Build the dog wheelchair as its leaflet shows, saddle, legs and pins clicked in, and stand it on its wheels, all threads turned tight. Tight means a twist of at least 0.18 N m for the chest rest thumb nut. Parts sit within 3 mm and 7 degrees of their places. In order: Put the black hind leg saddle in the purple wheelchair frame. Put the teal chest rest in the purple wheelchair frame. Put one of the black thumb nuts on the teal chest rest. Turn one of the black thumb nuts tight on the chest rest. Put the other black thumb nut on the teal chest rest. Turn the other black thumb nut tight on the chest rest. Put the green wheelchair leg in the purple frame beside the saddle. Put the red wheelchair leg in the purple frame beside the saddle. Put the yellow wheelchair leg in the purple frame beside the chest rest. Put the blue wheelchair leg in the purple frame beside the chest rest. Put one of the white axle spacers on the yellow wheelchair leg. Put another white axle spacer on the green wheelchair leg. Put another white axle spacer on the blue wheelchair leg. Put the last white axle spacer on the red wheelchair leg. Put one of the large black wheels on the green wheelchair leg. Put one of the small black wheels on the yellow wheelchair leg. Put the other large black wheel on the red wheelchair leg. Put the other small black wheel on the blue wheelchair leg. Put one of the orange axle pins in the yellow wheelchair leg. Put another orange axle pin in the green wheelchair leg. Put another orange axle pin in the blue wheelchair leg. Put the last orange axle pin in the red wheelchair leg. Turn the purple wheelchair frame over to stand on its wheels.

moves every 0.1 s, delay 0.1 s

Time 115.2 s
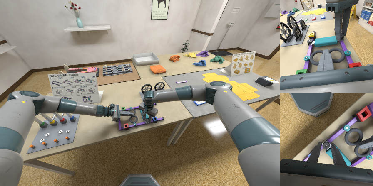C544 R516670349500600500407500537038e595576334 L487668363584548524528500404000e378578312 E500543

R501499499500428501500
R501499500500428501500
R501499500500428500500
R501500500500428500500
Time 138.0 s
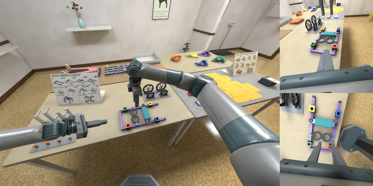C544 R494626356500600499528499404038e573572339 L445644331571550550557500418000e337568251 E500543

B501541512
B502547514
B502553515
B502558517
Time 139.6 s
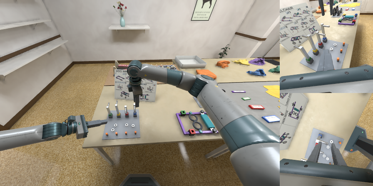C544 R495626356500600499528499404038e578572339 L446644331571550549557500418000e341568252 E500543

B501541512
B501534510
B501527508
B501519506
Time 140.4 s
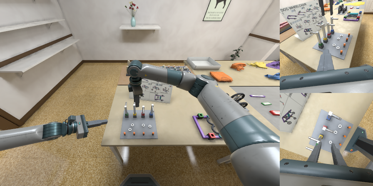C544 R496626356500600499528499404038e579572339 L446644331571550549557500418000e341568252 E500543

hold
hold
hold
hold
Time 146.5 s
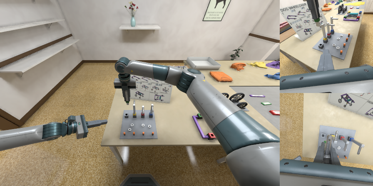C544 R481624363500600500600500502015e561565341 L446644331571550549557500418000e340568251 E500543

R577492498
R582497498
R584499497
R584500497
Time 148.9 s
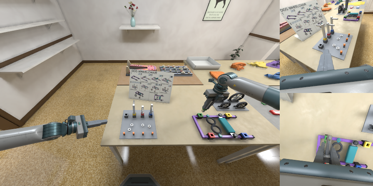C544 R629646365500600499600500503015e657568286 L445644331571550549557500418000e339568252 E500543

hold
hold
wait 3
R498499499
hold
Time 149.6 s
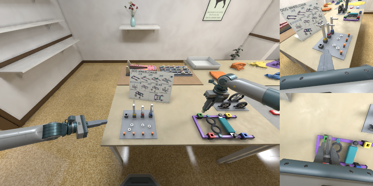C544 R629647365500600499600500503015e657568285 L445644331571550549557500418000e339568252 E500543

hold
hold
hold
R501505500
R501512500500500501500
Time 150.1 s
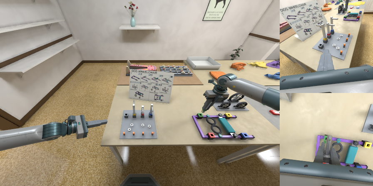C544 R629647365500600499600500503015e657568285 L445644331571550549557500418000e339568252 E500543

R502521500
R502525501500501501500
R502522500
R501517500
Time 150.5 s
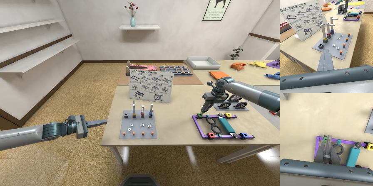C544 R629655365499600499600501502015e656571286 L445644331571550549557500418000e339568252 E500543

R500510499
R500506499
R500503499
hold
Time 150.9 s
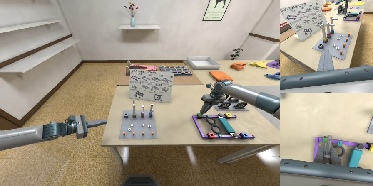C544 R630658365499600499600501502015e655573287 L445644331571550549557500418000e339568252 E500543

hold
hold
R500504499
R500510499
R500517499
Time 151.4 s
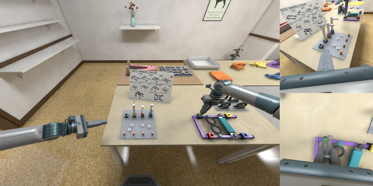C544 R630659365499600499600501502015e655573287 L445644331571550549557500418000e339568252 E500543

R500519499
R500517499
R499513499
hold
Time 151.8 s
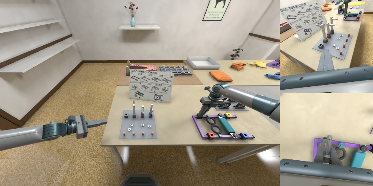C544 R630664366499600499600501502015e655575287 L445644332571550549557500418000e339568252 E500543

hold
hold
R500503499
R500497499
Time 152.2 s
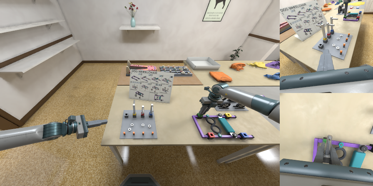C543 R630664366500600499600500502015e655576289 L446644332571550550557500418000e340569253 E500543

R500495499 L501499500
hold
hold
hold
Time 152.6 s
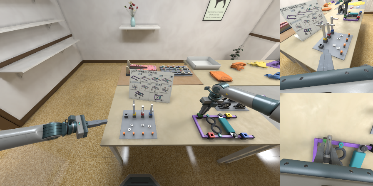C544 R630664365500600499600500502015e654575287 L445644331571550549557500418000e339568252 E500543

hold
hold
R499499499
R499500499500500499521
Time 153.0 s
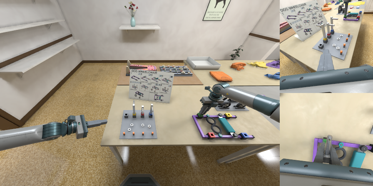C544 R630664365499600499600501502015e655575287 L445644331571550549557500418000e339568252 E500543

R499500499
hold
hold
R500498499
R500489499
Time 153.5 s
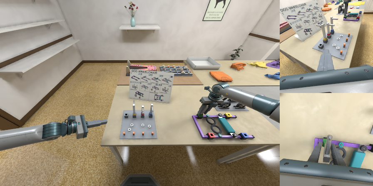C544 R630664365500600499600500502036e655575287 L445644331571550549557500418000e339568252 E500543

R500475499
R500456499
R499443498
R495437499e504476500
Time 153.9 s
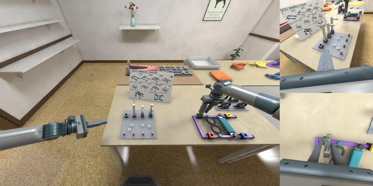C544 R630657365500600499600500502036e655573286 L445644331571550549557500418000e339568252 E500543

R487441499499500501504
R471454500
R454468500
R437482500500500500500
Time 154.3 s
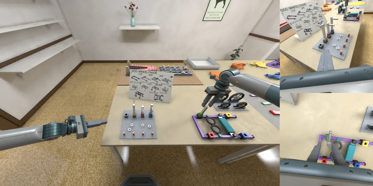C544 R626638365499600499600501502040e657565286 L445644332571550549557500418000e339568252 E500543

R426490500
R420495500
R418497500e472505539
R418498500
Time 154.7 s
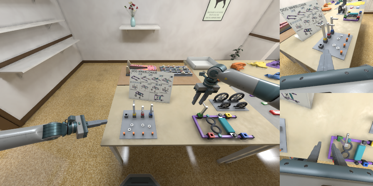C544 R603633365500600499600501502040e651566295 L445644332571550549557500418000e339568252 E500543

R418498500500499500500
R418498499
R418497499
R418497499
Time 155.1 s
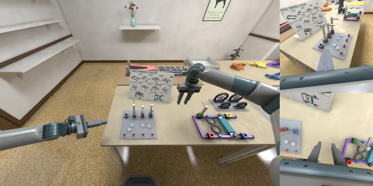C544 R575633365500600499600500503040e639568309 L445644331571550549557500418000e339568252 E500543

R418497500e447504542
R418498500e442503541
R419497500
R419497500
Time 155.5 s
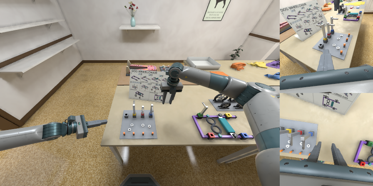C544 R547632365500600499600500503040e621570323 L445644331571550549557500418000e340568251 E500543

R420498499
R426504499501500500500
R436511499
R454526499
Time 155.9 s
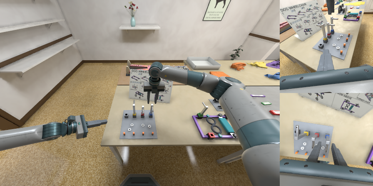C544 R520632364500600499600500503040e599571334 L445644331571550549557500418000e340568251 E500543

R472540499
R488552500501500501500
R497558500
R500558499
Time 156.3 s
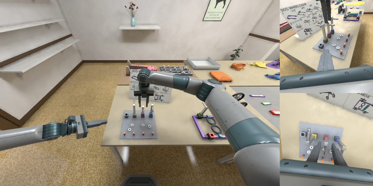C544 R508644364501600499600499503040e588578336 L446644331571550549557500418000e340568251 E500543

R501554498
R500540498
R501525499
R501511499
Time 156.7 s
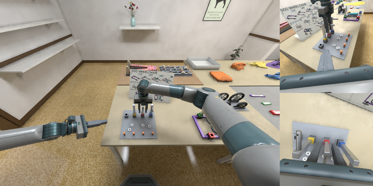C544 R507662364500600500600500503040e586588333 L446644331571550549557500418000e340568251 E500543

hold
hold
hold
hold
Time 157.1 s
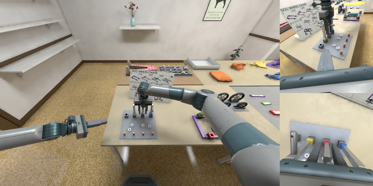C544 R507665364500600500600500503040e586589333 L446644331571550549557500418000e340568251 E500543

hold
R502499499
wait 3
R501500499
R500500500500500500460
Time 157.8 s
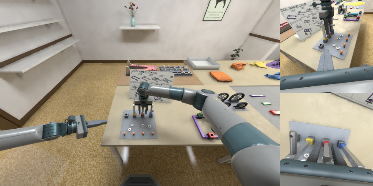C544 R507665364500600500600500503040e586589333 L446644331571550549557500418000e340568251 E500543

hold
hold
R501500499
R501498499
R501491499
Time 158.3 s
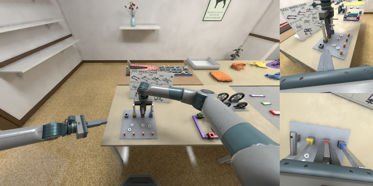C544 R507665364500600500600500503015e586589333 L446644331571550549557500418000e340568251 E500543

R501480499
R501464499
R501452499
R501440499499500500500
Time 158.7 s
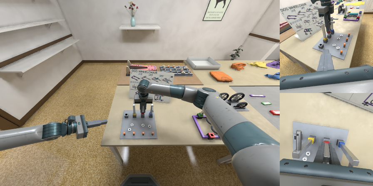C544 R507658364500600500600500503015e587587333 L446644331571550549557500418000e340568251 E500543

R502433498
R506430497
R512431495
R524441491
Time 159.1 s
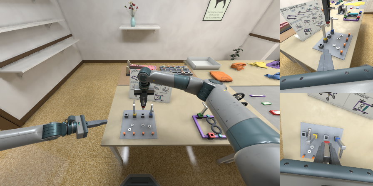C544 R508636364500600500600500503015e589576336 L446644331571550549557500418000e340568251 E500543

R537454486e535474493
R553471480e549483485
R566484475e562491476
R575493472e569497468
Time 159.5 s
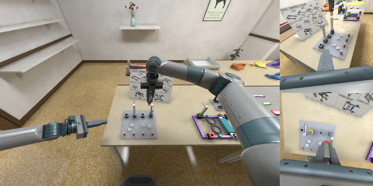C544 R521622360500600500600500503015e599566335 L446644331571550549557500418000e340568251 E500543

R579498471e571500461
R580499471e571499455
R580500470
R580502470
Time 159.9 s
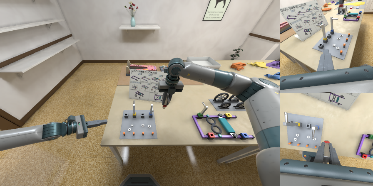C544 R547621351499600500600501503015e623565323 L445644331571550549557500418000e340568251 E500543

R580504470
R579508470500501500500
R578512471
R577517471
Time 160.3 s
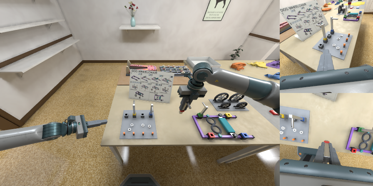C544 R573622342499600500600501503015e645565303 L445644331571550549557500418000e340568252 E500543

R576521471
R575524471
R574525471
R574525472
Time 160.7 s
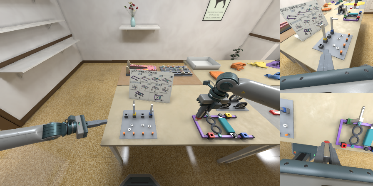C544 R599630334499600500600501502015e661564279 L445644332571550549557500418000e339568252 E500543

R573526473
R565529476
R554530479
R537528486
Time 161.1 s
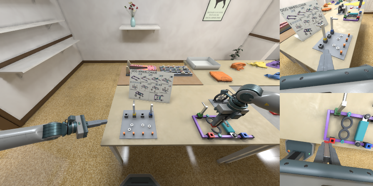C543 R625641325499600500600501502015e669560253 L445644332571550549557500418000e339568252 E500543

R522523491
R510515495
hold
R501501499
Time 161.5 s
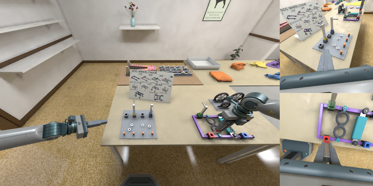C544 R631647323499600500600501502015e670559250 L445644332571550549557500418000e339568252 E500543

hold
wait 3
R498499500
hold
hold
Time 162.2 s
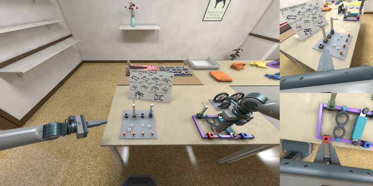C544 R631647323499600500600501502015e670559250 L445644332571550549557500418000e339568252 E500543

hold
hold
R499505499
R499512499
R499520499
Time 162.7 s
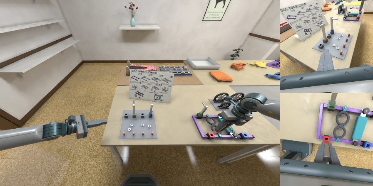C543 R631648323499600500600501502015e670559250 L445644332571550549557500418000e339568252 E500543

R499524499500501499500
R499522499
R499517499
R500510499500500500500
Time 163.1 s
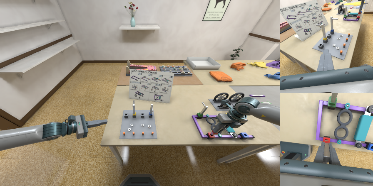C544 R630656323500600500600500501015e669562252 L445644332571550549557500418000e339568252 E500543

R500506499
hold
hold
hold
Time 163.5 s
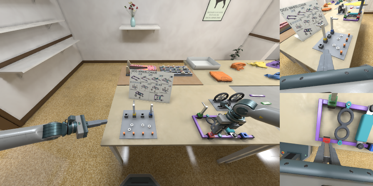C544 R630659323500600500600500502015e669563253 L445644332571550549557500418000e339568252 E500543

hold
R499505499
R499511499
R500517499
R500519499e498504509
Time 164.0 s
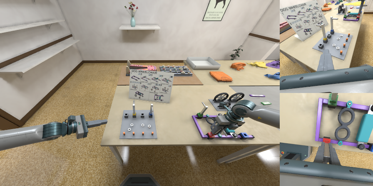C544 R630662323500600499600500502015e669564254 L445644332571550549557500418000e339568252 E500543

R500517499
R500512500
R500511499
hold
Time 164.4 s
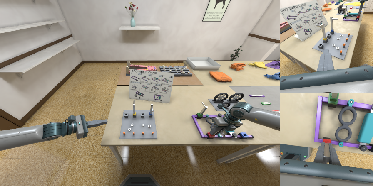C543 R631664324500600500600500502015e669564256 L445644332571550550557500418000e340569253 E500543

hold
hold
hold
R500504499
R500497499
